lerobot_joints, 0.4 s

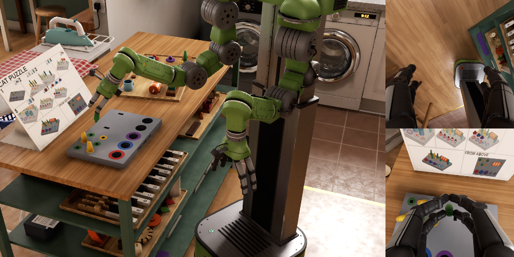R joints 5 -11 64 69 118 116 -94, 575 -339 134, 37 -42 -83, -74 -67 1, 0, tips 18 -7 146, 18 6 146, -18 13 146, -18 -15 146. L joints 18 -33 95 56 74 -164 146, 424 310 127, 0 0 -100, 0 -100 0, 126, tips 18 74 147, 18 -74 147, -18 -74 147, -18 74 147. Torso joints 730. Base. Camera 1209 1157 1016, -51 -68 -53, -81 59 1
{"right_j1.pos": 5.1, "right_j2.pos": -11.2, "right_j3.pos": 63.5, "right_j4.pos": 68.7, "right_j5.pos": 118.5, "right_j6.pos": 116.0, "right_j7.pos": -93.5, "right_grip.pos": 0, "right_thumb_x.pos": 18.4, "right_thumb_y.pos": -7.2, "right_thumb_z.pos": 145.7, "right_index_x.pos": 18.4, "right_index_y.pos": 5.8, "right_index_z.pos": 146.3, "right_middle_x.pos": -18.4, "right_middle_y.pos": 12.9, "right_middle_z.pos": 146.2, "right_ring_x.pos": -18.4, "right_ring_y.pos": -15.1, "right_ring_z.pos": 146.3, "left_j1.pos": 18.1, "left_j2.pos": -32.9, "left_j3.pos": 94.6, "left_j4.pos": 56.4, "left_j5.pos": 74.1, "left_j6.pos": -163.9, "left_j7.pos": 146.0, "left_grip.pos": 100, "left_thumb_x.pos": 18.4, "left_thumb_y.pos": 74.0, "left_thumb_z.pos": 146.6, "left_index_x.pos": 18.4, "left_index_y.pos": -74.1, "left_index_z.pos": 146.5, "left_middle_x.pos": -18.4, "left_middle_y.pos": -74.1, "left_middle_z.pos": 146.5, "left_ring_x.pos": -18.4, "left_ring_y.pos": 74.1, "left_ring_z.pos": 146.5, "t1.pos": 730.0, "forward.pos": 0.0, "left.pos": 0.0, "turn_left.pos": 0.0}

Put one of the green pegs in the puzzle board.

{"right_j1.pos": 2.0, "right_j2.pos": -0.8, "right_j3.pos": 62.1, "right_j4.pos": 57.3, "right_j5.pos": 124.5, "right_j6.pos": 119.7, "right_j7.pos": -103.4, "right_grip.pos": 0, "right_thumb_x.pos": 18.4, "right_thumb_y.pos": -4.2, "right_thumb_z.pos": 144.6, "right_index_x.pos": 18.4, "right_index_y.pos": 2.6, "right_index_z.pos": 144.4, "right_middle_x.pos": -18.4, "right_middle_y.pos": 9.3, "right_middle_z.pos": 145.0, "right_ring_x.pos": -18.4, "right_ring_y.pos": -11.1, "right_ring_z.pos": 144.6, "left_j1.pos": 18.1, "left_j2.pos": -33.0, "left_j3.pos": 94.7, "left_j4.pos": 56.4, "left_j5.pos": 74.1, "left_j6.pos": -163.9, "left_j7.pos": 146.0, "left_grip.pos": 100, "left_thumb_x.pos": 18.4, "left_thumb_y.pos": 74.0, "left_thumb_z.pos": 146.6, "left_index_x.pos": 18.4, "left_index_y.pos": -74.1, "left_index_z.pos": 146.5, "left_middle_x.pos": -18.4, "left_middle_y.pos": -74.1, "left_middle_z.pos": 146.5, "left_ring_x.pos": -18.4, "left_ring_y.pos": 74.1, "left_ring_z.pos": 146.5, "t1.pos": 730.0, "forward.pos": -0.1, "left.pos": 0.0, "turn_left.pos": 0.0}
